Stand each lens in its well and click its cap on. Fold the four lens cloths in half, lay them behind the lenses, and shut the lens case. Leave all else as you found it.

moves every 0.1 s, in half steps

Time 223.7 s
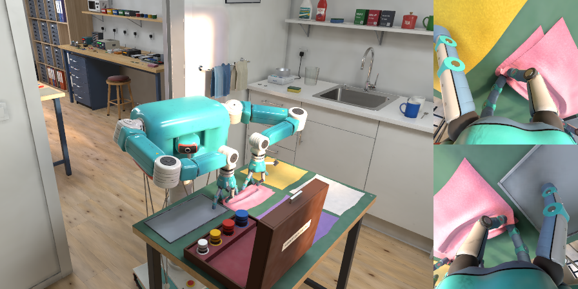C524 R516704574500600500425501566000t500494623i575500622m500507624r425500621e460646527 L551705611500600501575501434005t500511622i594500610m500493623r404500609e602641661

Lt500491496i495500504m500513492r505500504
Li494500504m500510495r505500504
Li494500504m500509495r505500504
Li494500504r505500504
Li494500504r505500504
R498500500 L500496502i494500503r506500504
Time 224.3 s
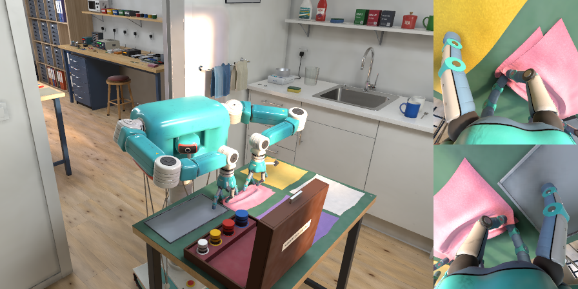C524 R516704574500600500425501566000t500494623i575500622m500507624r425500621e460646527 L552705611500600501575501434001t500510622i585500617m500496621r412500615e602642661

R500496500 L500492500498500500500i494500503r506500504
R500492500 L500488500i495500503
R500488500 L502486500i494500503r504500502
R502486499 L502484499
R503484497 L503482497i497500501r502500501
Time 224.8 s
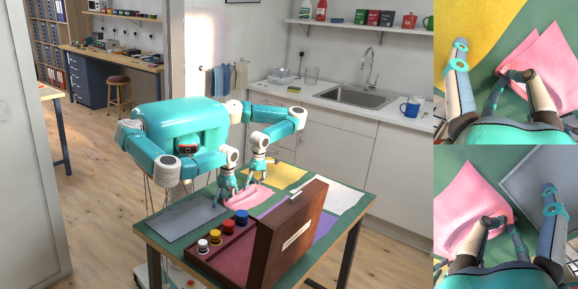C524 R516702573500600500425500566000t500494623i575500622m500507624r425500621e460645527 L552702611500600500575500434000t500509622i577500621m500496621r419500619e602640662

R503482497 L503482497r503500502
R503482497 L505480497r504500502
R505480497 L505478497r503500501
R505480497 L505478497r501500500
R505480497 L505480497r501500500
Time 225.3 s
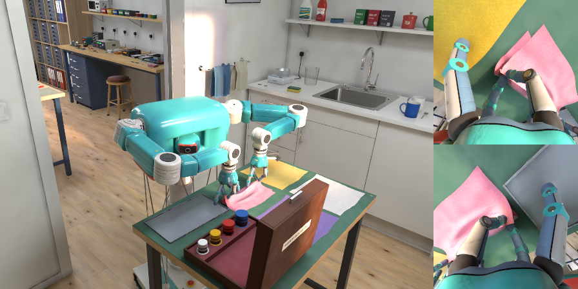C524 R517698572500600500425500566000t500494623i575500622m500507624r425500621e460642527 L553698609500600500575500434000t500509622i576500622m500496621r423500621e602637662

R505482497 L505480495r502500501
R505486497 L503484497
R500492498
L500496502
hold
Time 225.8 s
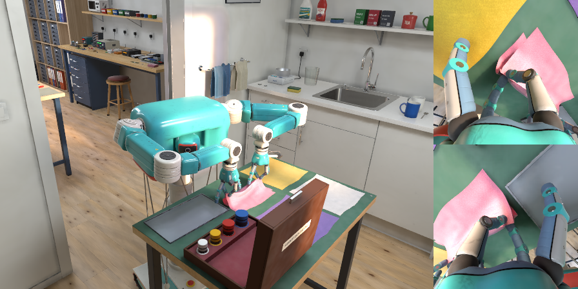C524 R518695571500600500425500566000t500494623i575500622m500507624r425500621e460641527 L554694609500600500575500434000t500509622i576500622m500496621r425500622e602635662

hold
R503488497 L500490498
R508478494 L503478495
R511468488 L506468493
R513462487 L508462492
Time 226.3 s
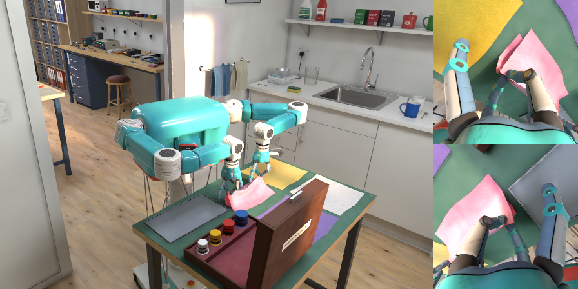C524 R520690569500600500425500566000t500494623i575500622m500507624r425500621e461638527 L555689607500600500575500434000t500509622i576500622m500496621r425500622e602633662

R514458485500500498500 L509458488499500498500
R512458482499500498500 L507458487
R512458482 L507458487
R512460484499500498500 L510460486499500498500
R512458482499500498500 L510460486497500497500
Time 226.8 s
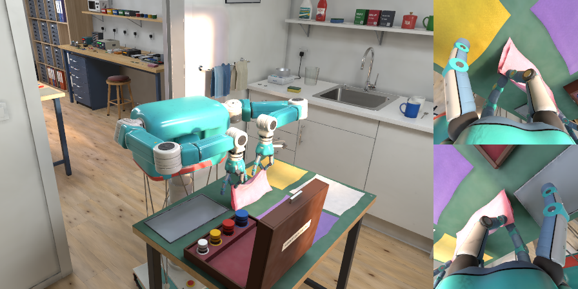C524 R524680565502600499425502566000t500494623i575500622m500507624r425500621e461632527 L558680604501600499575498434000t500509622i576500622m500496621r425500622e602628661

R510458482497500497500 L508458483
R510458482497500497500 L508458483499500498500
R510458482497500497500 L508458483497500495500
R508458481497500497500 L508458481497500495500
R508460481497500497500 L508460481497500497500
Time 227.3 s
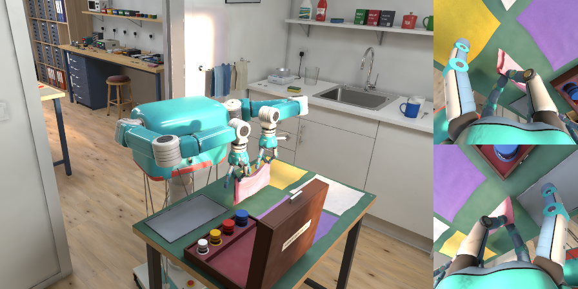C524 R527668559504600496425506566000t500494623i575500622m500507624r425500621e460625527 L561668598505600496575494434000t500510622i576500622m500496621r425500622e601623658

R508460481497500495500 L508460481495500497500
R508460483495500495500 L510460482495500495500
R505468487 L508466483e494478490
R502476490499500498500 L505478489499500498500e496484493
R501486496 L501488494
